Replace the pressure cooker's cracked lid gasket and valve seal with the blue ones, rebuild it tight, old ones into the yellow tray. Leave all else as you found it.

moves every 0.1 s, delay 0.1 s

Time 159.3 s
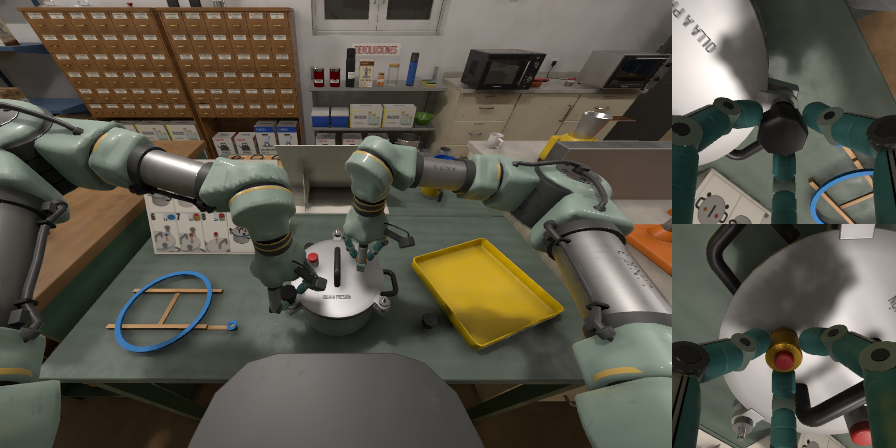C543 R513604333500600499408499460023t500481647i517510646m483509648e582549318 L474602309500600500496500400034t500524646i522487647m479487647e405528311 E500542

R500498499501441500500t500507497i494496497m509495496 L500499499500442500500t500492498i491505497m507504497
R500498499500434500500t500512495i488492493m515492492 L501499499500434500500t500493498i492505497
R500498498500431500500t500515494i484491491m518490490 L500499499500431500500t500493497i490505496m507506496
R500498498500431500500t500513494i485490491 L500499499500430500500t500492497i489505496m508507496
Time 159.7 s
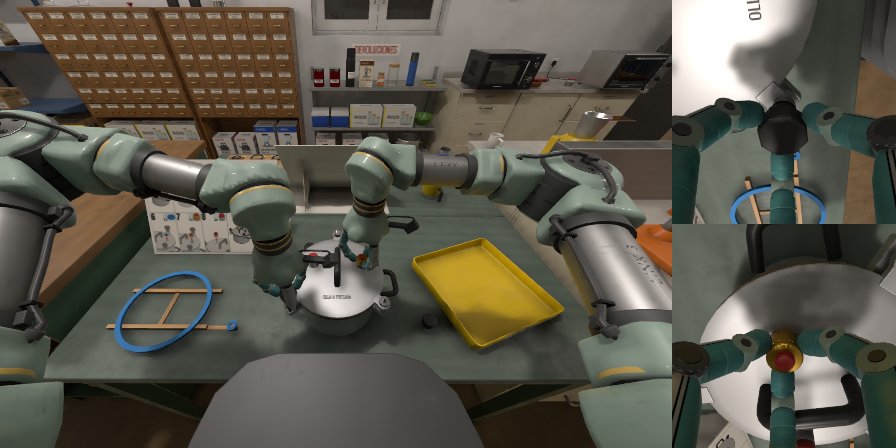C543 R513604333500600500453500412020t500482646i516510646m484508647e582543318 L474602309500600500558499419031t500523646i521488646m480487646e405532311 E500542

R500497498500430500500 L500499498500430500500t500490496i488506494m510508494
R500497498500430500500m518492490 L500499498500430501500t500489496i486506494m511508494
R500497498500430500500 L500498498500431501500t500487495i485507493m513509493
R501497498500431501500 L500498498500431501500i484508493m513509493
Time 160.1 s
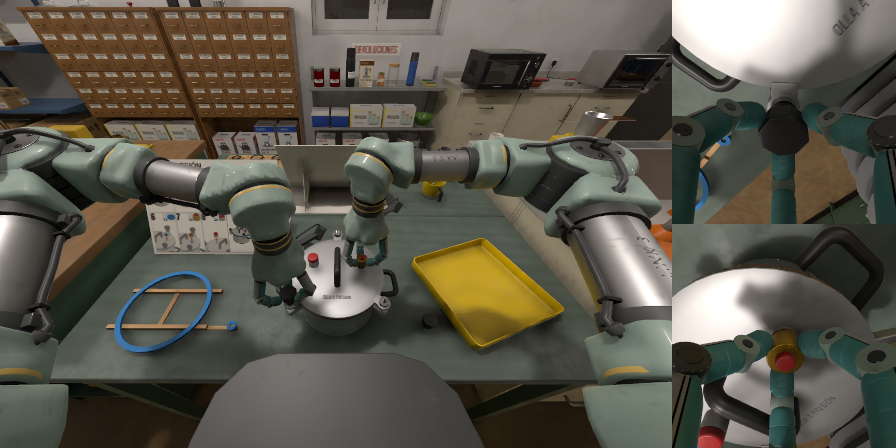C543 R513604333500600499531499405019t500483646i516510646m485507647e581538317 L474602309501600500599499486030t500523646i520489646m481488646e404537312 E500542

R501497499500431501500 L500498498500431500500
R501497499500431501500 L500499498500430500500
R501497499501430500500i486489491m518493490 L500499498500430501500
R501497499501430500500 L500499498500430501500
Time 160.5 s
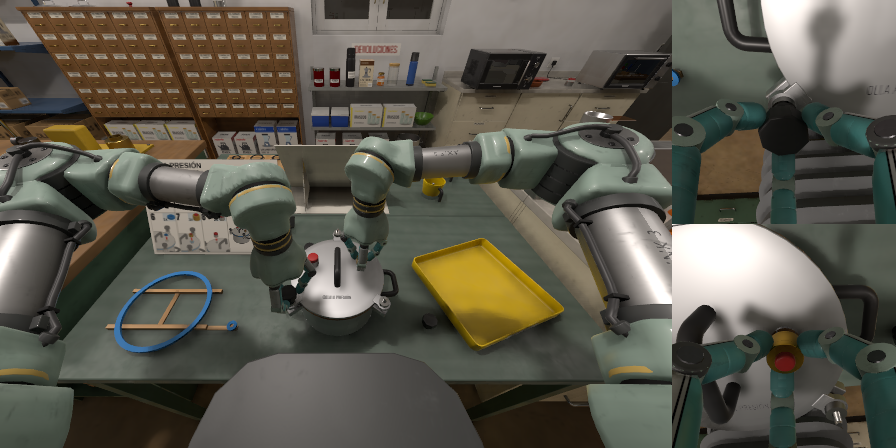C543 R513604333500600499590500456019t500483646i515510646m485507647e581534316 L474602309501600500579499561029t500523646i520489646m481488646e404543313 E500542

R501497499501430500500 L500498498500430501500
R500497499500431500500 L500498498500430500500
R500497500500431500500 L500499498500431500500
R500497500500431500500 L500499498500431500500
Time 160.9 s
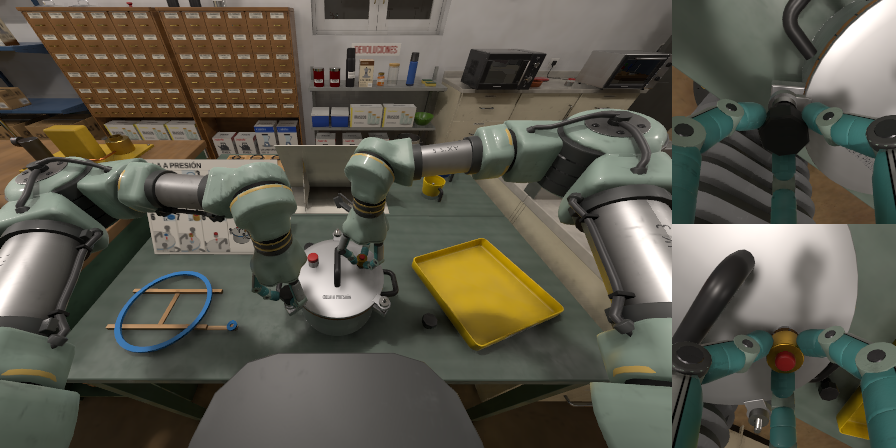C543 R513604333500600499594500534019t500483646i516509646m485508646e580530316 L474602309500600500510500599029t500523646i520489646m480488646e404548314 E500542

R500497500501430501500 L500498498500431500500
R500497499501430501500m517494491 L500498498500430500500
R500497499501430501500 L501499499500430500500
R500497499500430500500 L501499499500430500500
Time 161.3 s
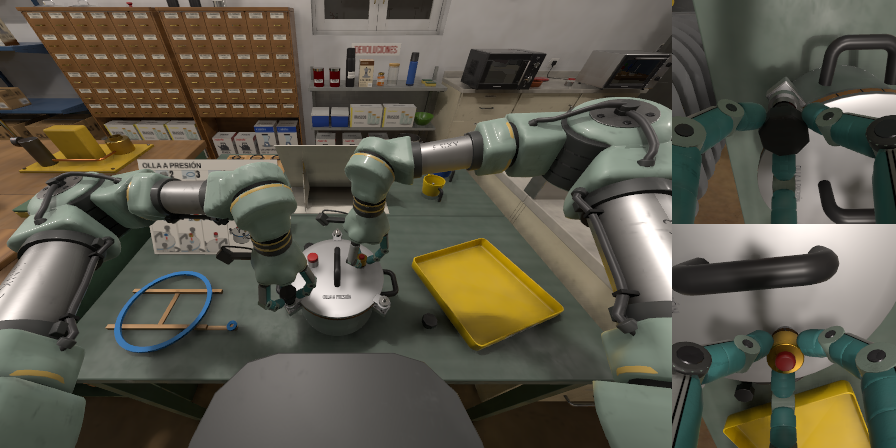C543 R513604333500600500540500591019t500483646i516509646m485508646e580527315 L474602309500600500436500576029t500523646i519488646m480488646e405555314 E500542

R499497499500432500500 L500499499500432500500
R499497499500438500500 L500498498500439500500
R499497498501448500500 L500498498500449500500t500487494i485507492m513510493
R499497498501466500500 L500498498500466500500
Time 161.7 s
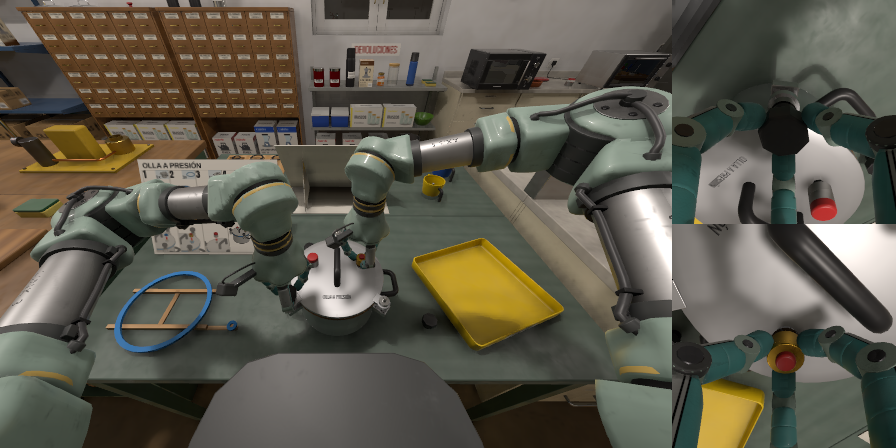C543 R514604333500600499466501594019t500483646i516509646m485508646e579525315 L474602309500600500401500511029t500523646i519488646m480488646e407561315 E500542

hold
hold
hold
hold
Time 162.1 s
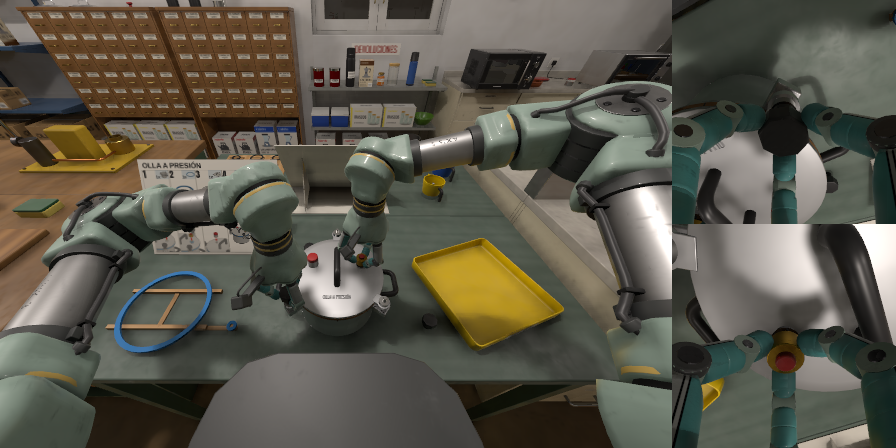C543 R514604333500600500446500584019t500483646i516509646m485508646e578524314 L474602309500600500401500489029t500522646i519488646m480489646e407562315 E500542

R499497498500502500500t500506498i492494496m509497496 L500498499500502500500t500493498i493504497m507505497
R499497498500505500500t500501500i499500500m501500500 L500498499500505500500t500499500i500500501m501500500
R499497498500514500500t500498500i501501500m499501500 L500499499500514500500t500502500i501499500m499499500
R500498498500526501500t500497500i502501500m498501500 L500499499500526499500t500503500i502499500m498499500e498498499
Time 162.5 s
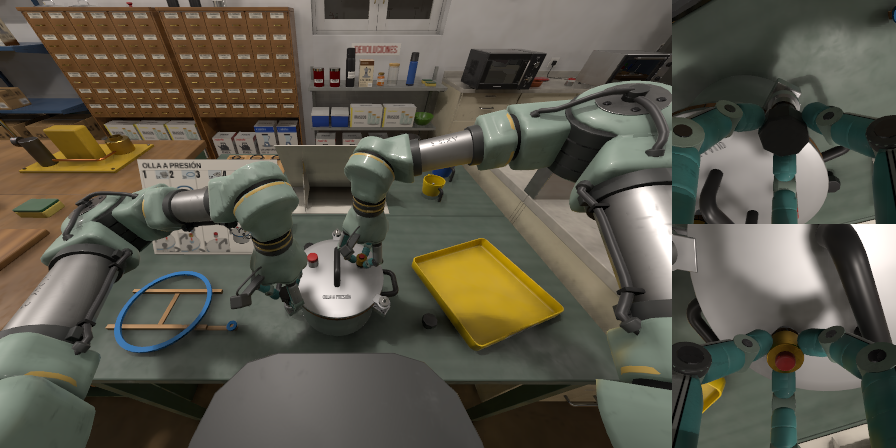C543 R513603333500600500449500586022t500482647i517510647m484509647e578524314 L474602309500600500400500492032t500523647i520487647m478488646e407562315 E500542

R500498499500542501500t500497499i503501499m498501499 L500499499500541499500t500504499i503499499m497498499
R501499499500555500500t500495500i505502500m496502499 L500499499500554500500t500505500i505498500m496497500
R500499499499562500500m495503499 L500499499500561500500t500505500i505498500m496497500
R500499498500565500500i502501501m497502500 L501499499500565500500
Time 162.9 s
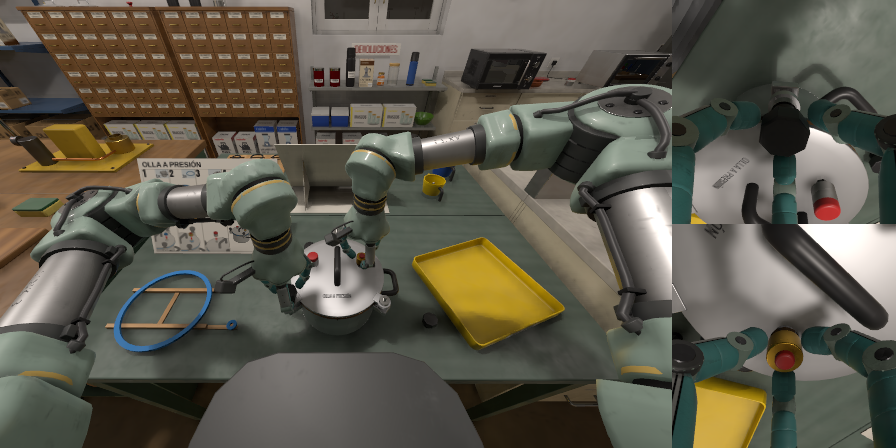C543 R513602333500600500503500600031t500476647i521512646m480511646e579525315 L474601309500600500412500547042t500529646i524485646m475486646e406557315 E500542

R500499498500565500500 L501499499500565500500i503500500
R500499499500566500500 L500498499500565500500
R500499499500566500500 L500498499500565500500
R501499499500566500500 L500498499500565500500
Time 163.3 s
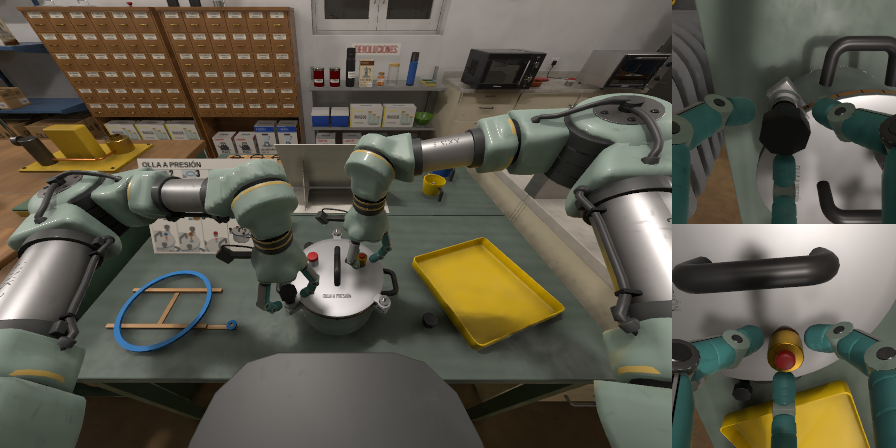C543 R513602333500600500571500570034t500476647i522512647m478513647e580528315 L474601309500600500468500595046t500531646i527485646m473485646e405550314 E500542

R501499499500565500500 L500499499500566500500
R501499498500565500500e502513503 L500499498500565500500
R500499499500565500500 L500499498500565500500
R500499498500565500500 L500499499500565500500
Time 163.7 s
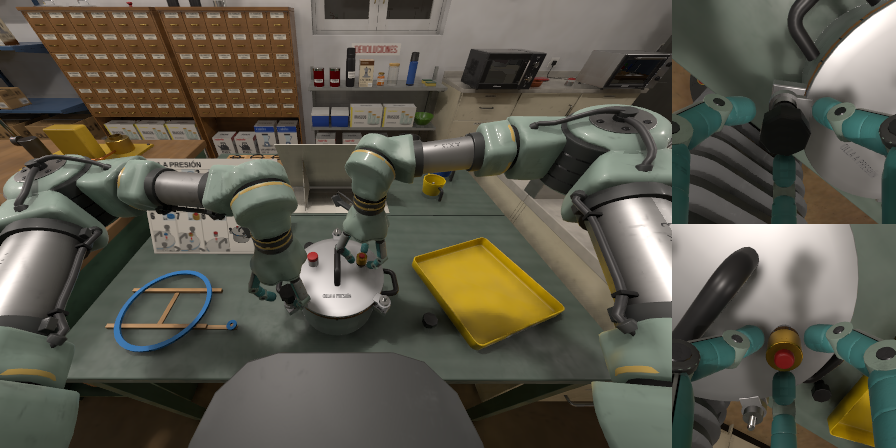C543 R513603333500600500600500502034t500476647i522512647m478513647e581532316 L474601309500600500542500591046t500531646i527485646m473485646e404544313 E500542

R500499499500566500500 L500499499500566500500
R500499499500566500500 L500498499500566499500
R500499499500566500500 L500498499500565499500
R500498499500565500500 L500499499500565500500
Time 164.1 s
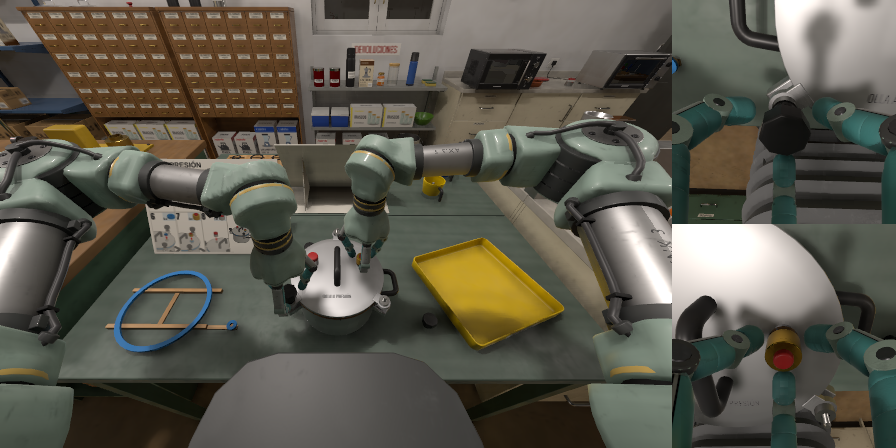C543 R513603333500600500574500433034t500476647i522512647m478513647e581535317 L474601309500600500593500537046t500531646i527485646m473485646e404538312 E500542

R500499498500565500500 L500499499500565500500
R500499498499565500500 L501499498500566500500
R501499499500565500500 L501498499500565500500
R501499499499566500500 L500499499500565500500
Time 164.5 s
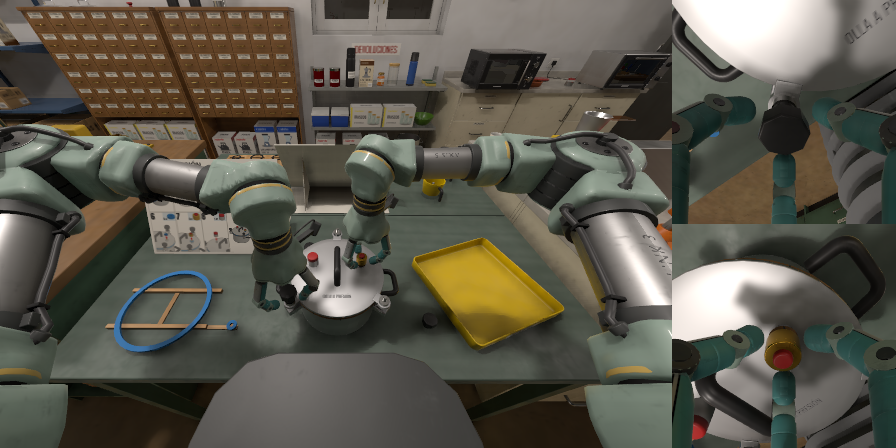C543 R513603333500600500508500400034t500476647i522512647m478513647e582539317 L474601309500600500593500463046t500531646i527485646m473485646e405534312 E500542

R500499499500566499500 L500498499500565500500
R500499499500566500500 L500499499500566500500
R500499499500565500500 L500499499500566500500
R500499499500564500500e500520502 L500499499500564500500
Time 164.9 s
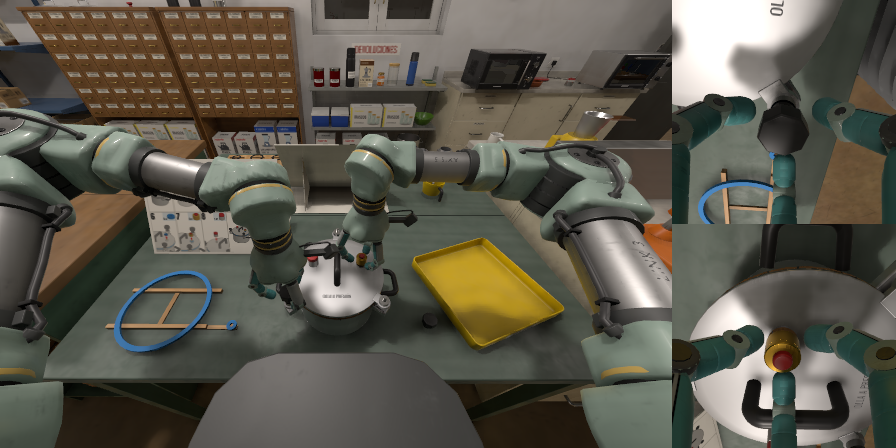C543 R513603333500600500437500422034t500476647i522512647m478513647e582544318 L474601309500600500542500409046t500531646i527485646m473485646e405529311 E500542

R500499499500558500500 L500499499500558500500
R500499499500549500500 L501498499500548500500
R500499499500531500500 L500499499500532500500
R500499498500516500500
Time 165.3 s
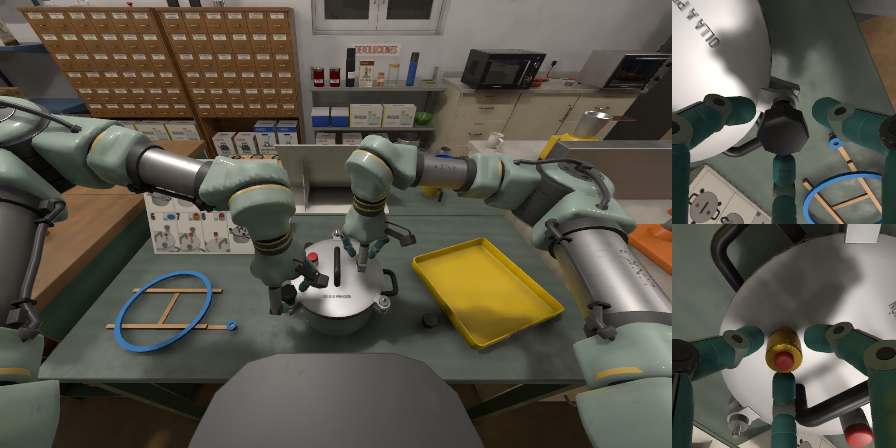C543 R513603333500600500405500467034t500476647i522512647m478513647e582549318 L474601309500600500488500401046t500531646i527485646m473485646e406527310 E500542

hold
hold
hold
R500498499500498500500t500504500i496498500m504498500 L501499499500498500500t500496500i497501500m503501500
R500498499500496500500t500505500i495497500 L501499499500497500500t500493500i494503500m506503500
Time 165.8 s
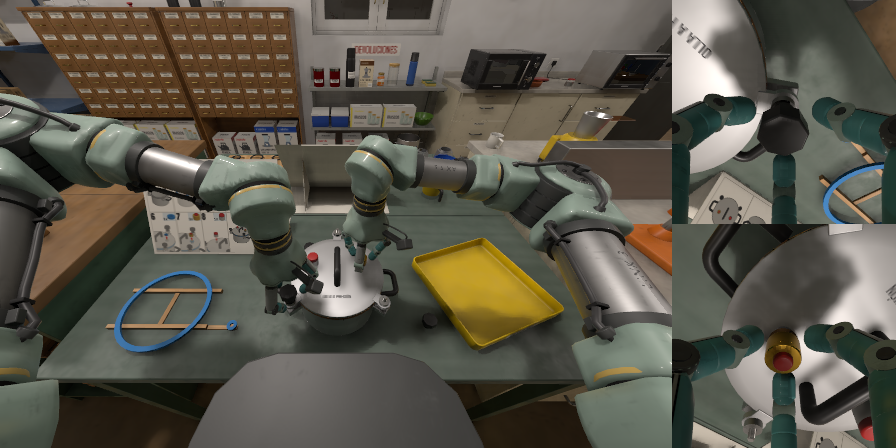C543 R513603333500600500403500475032t500476647i521512647m479512647e582550318 L474601309500600500480500402045t500530646i527485646m473485646e406526310 E500542

R500498499500493500500t500505500i495497500m504497500 L501499498500493500500t500497499i495502499m504502499
R500499499500489500500t500505500i495497500m504497500 L500499498500489500500t500498500i498501500m501501500
R500499499500479500500t500501500i498499500m502499500 L500499498500479500500t500496501i497502501m503502501
R500499499500468500500t500504498i495497497m505497497 L500498499500468500500t500497501
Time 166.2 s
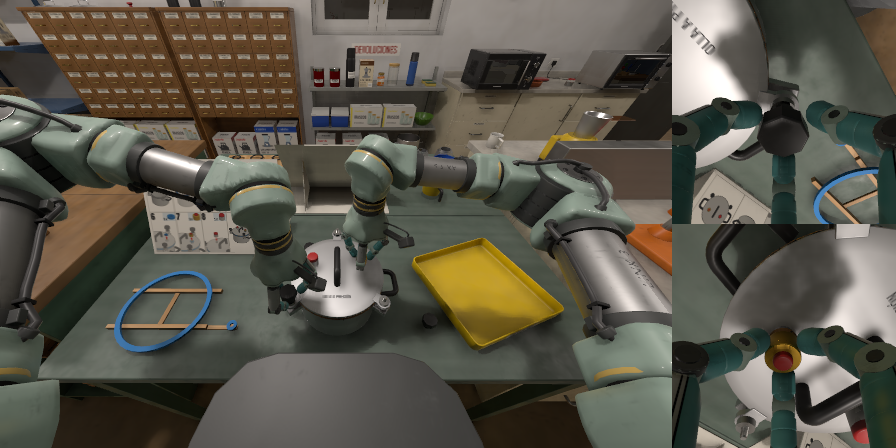C543 R513603333500600500407500464023t500481647i516509647m482510647e582549318 L474601309500600500492500400036t500525646i522487646m477487646e406527310 E500542

R500499499500453500500t500507496i491495494m509495495 L500498499500453500500t500496500i496502500
R500498499500441500500t500510495i489493493m512494493 L500499499500441500500m503502499
R500498499500434500500 L500499499500434500500t500492497i490504496m508506496
R500497499501431500500t500510496i489493494m512494494 L500499499500431500500t500490496i487506494m512507494
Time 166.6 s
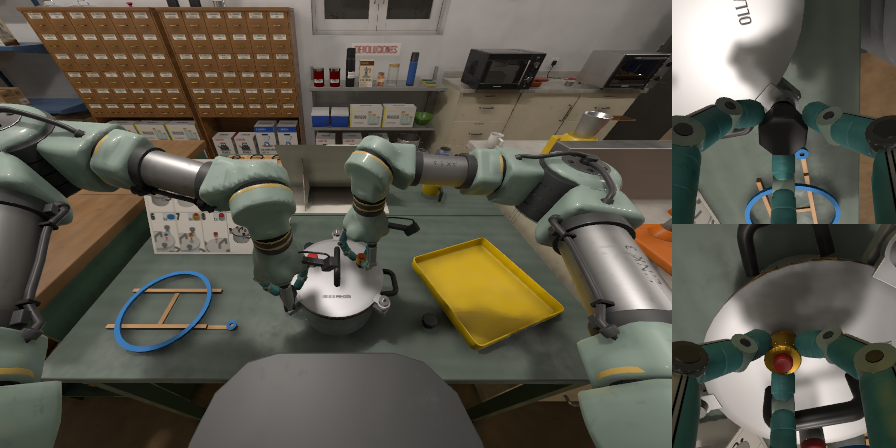C543 R513603333500600499436500423020t500482646i515509646m483509646e582546318 L474601309500600500541500409032t500523647i521489647m479487647e405529311 E500542

R500497498501431501500t500511495i487493493m513493493 L499499499500431500500t500489495i486507493m512508493
R500497498500430501500t500512494i486492492m515492492 L499499499500430500500m512508494
R499497498500430500500 L499498498500430501500t500489495i485507493m513509493
R499497498500430500500 L500498498500430501500t500487494i483507492m514510492
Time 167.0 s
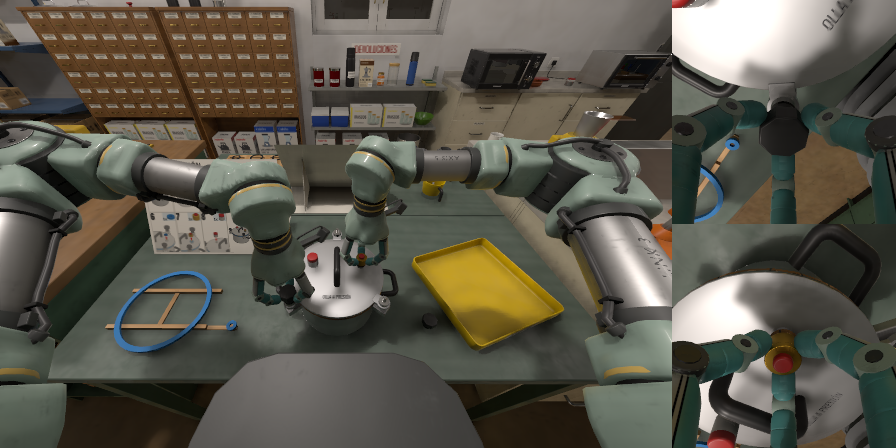C543 R513603333500600500511500401020t500482646i515508646m484509646e582540317 L474601309501600499594499466030t500522646i521490646m480488646e404534311 E500542

R499497498501431500500 L500498498500431501500
R500497498500431500500 L500498498501431500500m514510493
R500496498500431500500 L499498498501430500500
R500497498500430500500 L499498498500430500500
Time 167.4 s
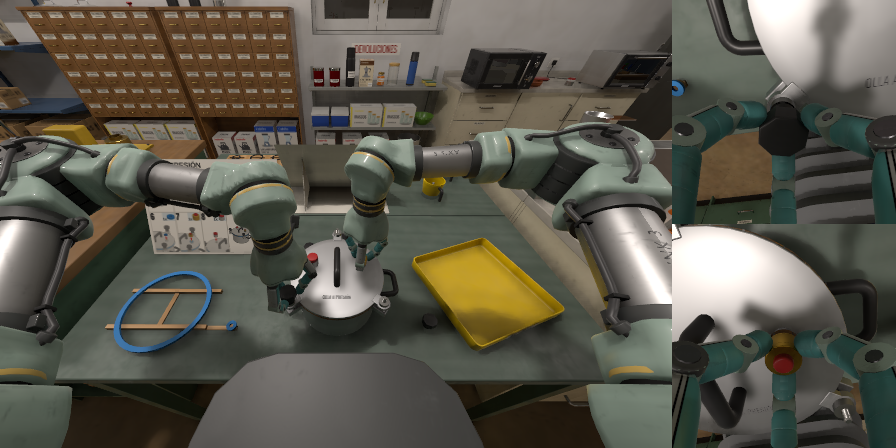C543 R513603333500600500585500447019t500482646i515508646m484509646e581534316 L474601309500600500585500553029t500522646i520489646m480488646e404540312 E500542

R500497498500430501500 L500498498500430500500
R500497498500430501500 L500498498500431500500
R500497498500431500500 L500498498500431501500
R500497498501431500500 L500498498500431500500
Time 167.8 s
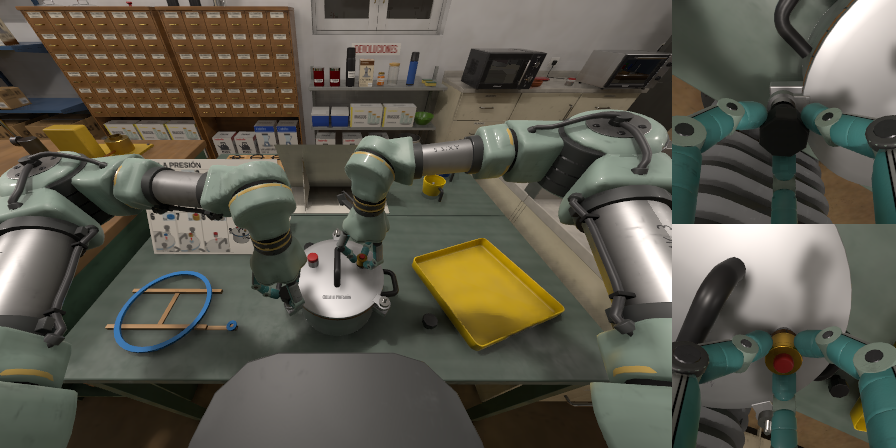C543 R513603333500600499597501525019t500482646i515508646m484510646e580531315 L474601309501600500521500598029t500522646i520489646m480488646e404545313 E500542

R501496498501430500500 L501498498500430500500e504524503
R501497498500430500500 L501498498500430500500
R501496498500430500500 L501498498500430500500
R501497499500431500500 L501498498500430500500
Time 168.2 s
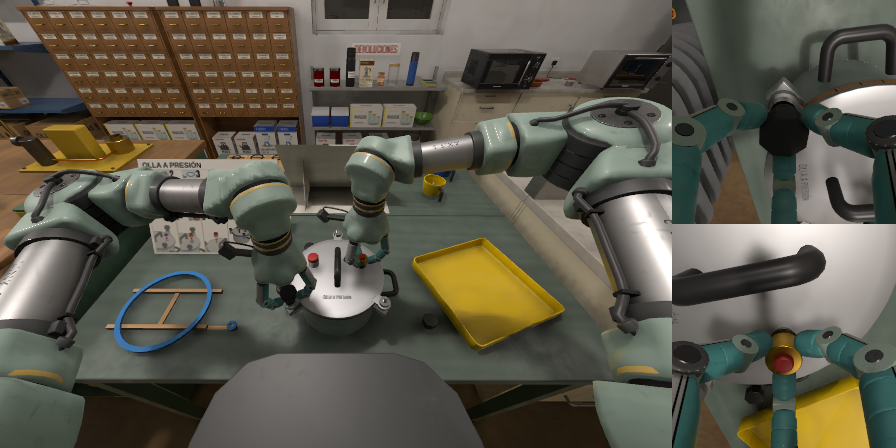C543 R513603333500600500549500587019t500482646i515508646m484510646e580528315 L474601309500600500444500583029t500522646i520489646m480488646e405553314 E500542

R501497499500431500500 L501498498500431500500
R501497499500432500500 L501498498500432500500
R501497499500438500500 L501498498500439500500
R501497499500448501500 L501498499500448500500
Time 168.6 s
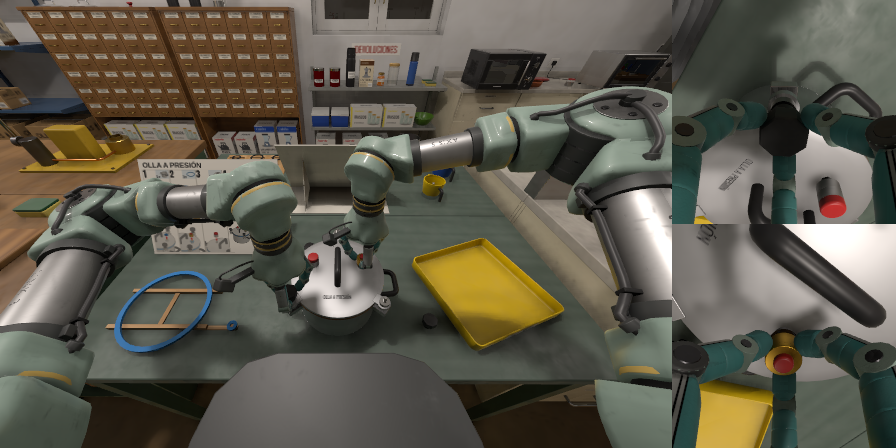C543 R513603333500600499482501598019t500482646i515508646m484510646e579526315 L474601309500600500404500527029t500522646i520489646m479488646e406558314 E500542

R501497499500466501500t500511495m514490492 L501498499500466500500
Rt500507497i491495496m509493495
R501497499501494500500
Rm510494495
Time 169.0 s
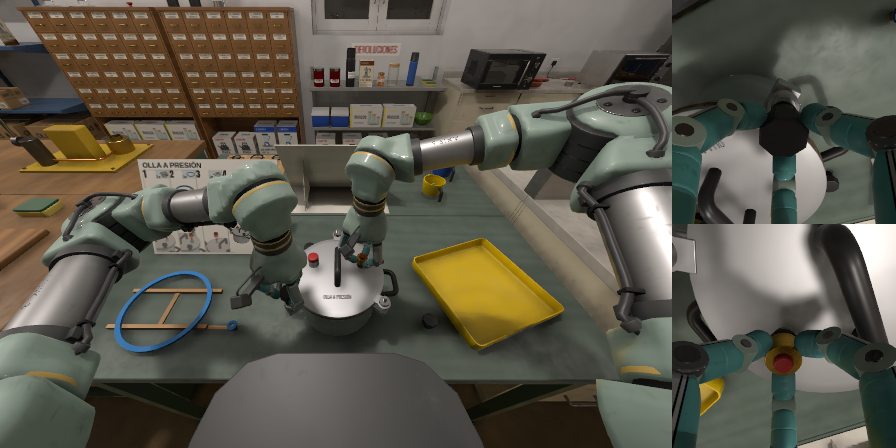C543 R513603333500600499447500585020t500482646i515508646m483509646e579524314 L474601309500600500401500489029t500522646i520489646m479488646e407562315 E500542

hold
hold
Rt500509497i489494495
R500497499500501500500t500504499i495497498m505497498 Lt500494498i492503497m508505497
R500497499500503500500t500500499i499500500m500499500 L501498499500502500500t500501500i499500500m501500500
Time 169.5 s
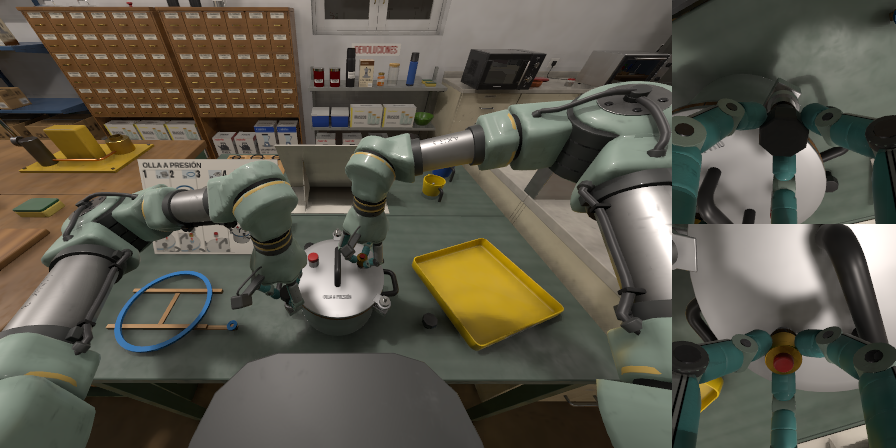C543 R514603333500600500446500584020t500482646i515508646m484509646e579524314 L474601309500600500401500489029t500522646i520489646m479488646e407562315 E500542

R500497499500509500500t500498500i501501500m499501500 L501498499500509500500t500502500i501499500m499499500
R501498499500520500500t500497500i502501500m498501500 L501499499500520500500t500502500i502499500m498499500
R501498499500534500500t500497499i503502499m497502499 L500499499500534500500t500503500i503498500m497498500
R501499499500548500500t500497499 L500499499500548500500t500505500i505497500m495497500
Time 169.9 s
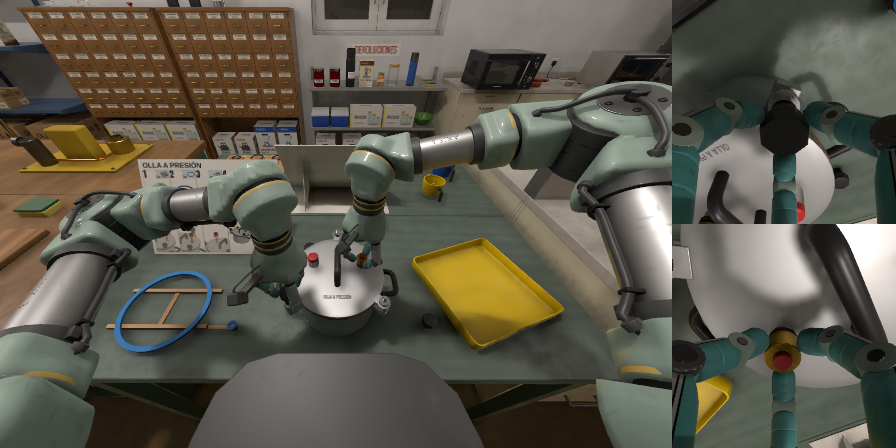C543 R513603333500600500463500593026t500478646i518510647m481511646e579525315 L474601309500600500400500508035t500526647i522488647m477487647e407560315 E500542

R500499499500558500500i502501500m499501500 L500499499500558500500t500506500
R500500498500563500500t500499500i503502500m499500500 L500498498500563500500t500504500
R500499498500565500500t500499501m499501501 L500499498500565500500m499499500
R501499498500566500500t500499501 L500498498500565500500i501499500
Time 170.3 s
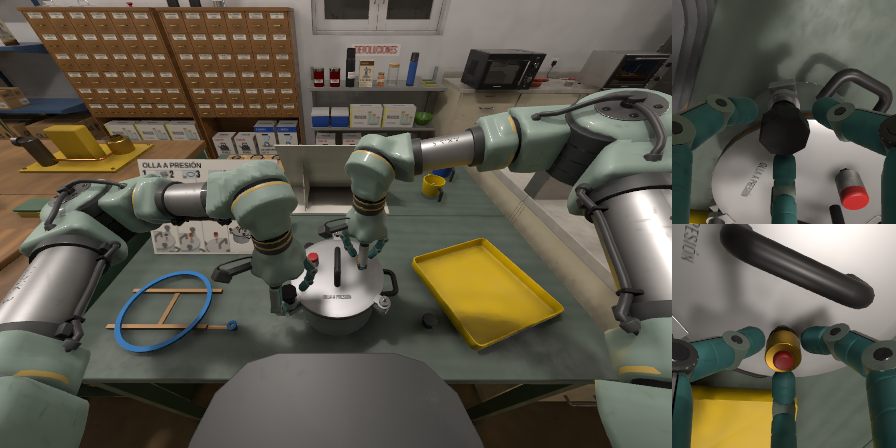C543 R513603333500600500522500598030t500476645i520511646m480511646e579526315 L474601309500600500422500563045t500531647i526485647m473485647e406556315 E500542

R500499499500566500500 L500499499500565500500
R500499499500566500500 L500498499500565500500
R500499499500565500500 L500499499500566500500
R500499499500565500500 L500498499500566500500
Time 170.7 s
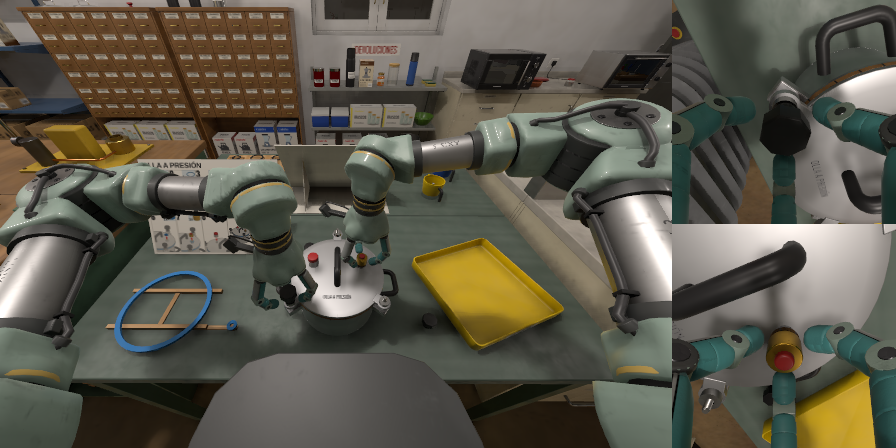C543 R513603333500600500588500547033t500475646i521512646m479512647e580529316 L474601309500600500496500600046t500531647i527485647m473485647e404547314 E500542

R500499498500565500500 L500499499500566500500
R501499498500566500500 L501499499500565500500
R501499498500566500500 L500499499500565500500
R501498499500566500500 L501498499500565500500
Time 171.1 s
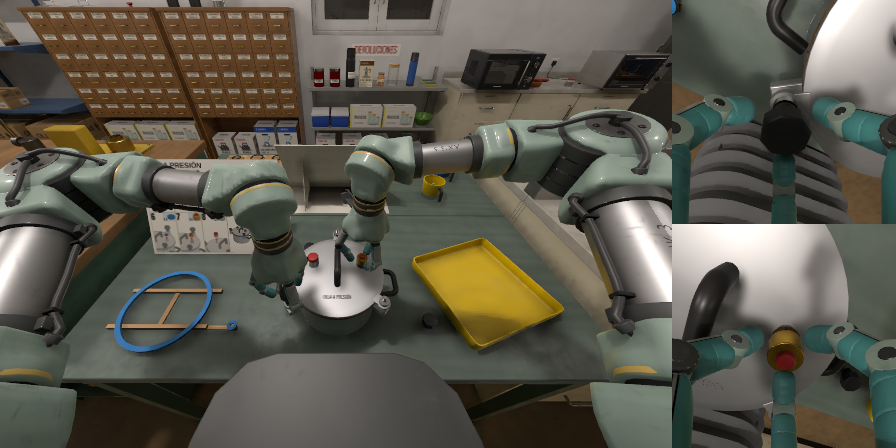C543 R513603333500600500599500483033t500475646i521512646m479512647e581532316 L474601309500600500558500581046t500531647i527485647m473485647e404543313 E500542

R500499499500565500500 L500498499500565500500
R500499499500565500500e501516503 L500499498500565499500
R500499499500565500500 L500499499500565499500
R500499499499565500500 L500499498500566499500
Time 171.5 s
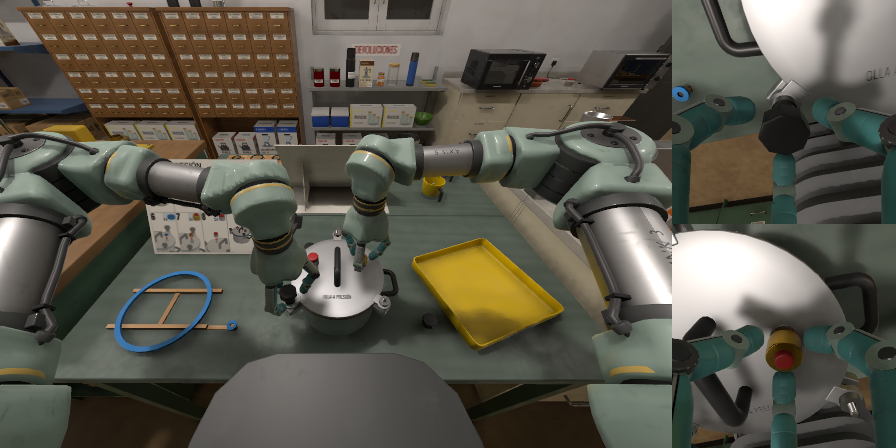C543 R513603333500600500560500420033t500475646i521512646m479512647e581535317 L474601309500600500598500519046t500531647i527485647m473485647e404537312 E500542

R500499499500565500500 L500498499500566500500
R500499499500566500500 L500499499500566500500
R500499499500566499500 L500499499500565500500
R500499498499566500500 L501499499500565500500
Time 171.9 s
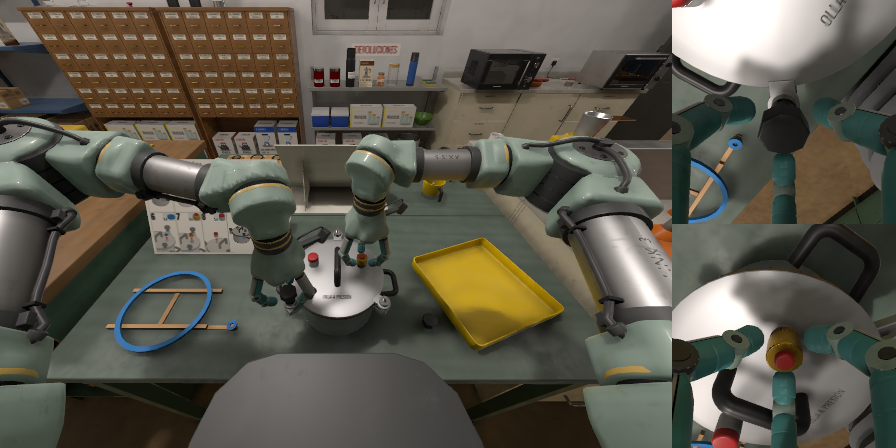C543 R513603333500600500479500402033t500475646i521512646m479512647e582541317 L474601309500600500579500438046t500531647i527485647m473485647e405532311 E500542

R500499499500565500500 L500498499500565500500
R500499499500565500500 L500498499500565500500
R500498499500561500500 L500499499500561500500
R500499498500554500500 L500499499500554500500
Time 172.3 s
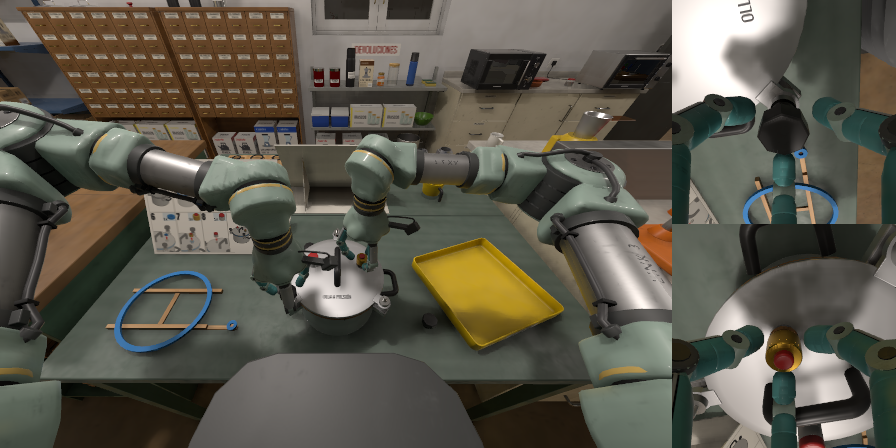C543 R513603333500600500418500442033t500475646i521512646m479512647e582546318 L474601309500600500516500401046t500531647i527485647m473485647e405527310 E500542

R500499499500540500500 L500499499500541500500
R500499498500524500500 L500499499500524500500
hold
hold
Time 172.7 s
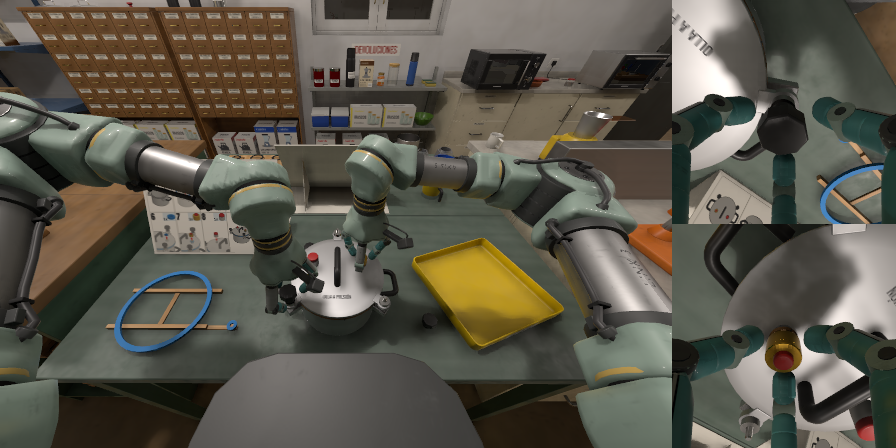C543 R513603333500600500403500475033t500475646i521512646m479512647e582549318 L474601309500600500480500402046t500531647i527485647m473485647e406526310 E500542

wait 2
R500499499500498500500t500504500i497498500m504498500 L501498498500498500500t500495500i495503500m504502500
R500499499500496500500 L501498498500496500500
R500499499500493500500t500505500m504497500 L501499499500493500500t500495500m504502500
R501498499500489500500t500505500i497498500m504497500 L500499499500489500500t500495500i495503500m504503500
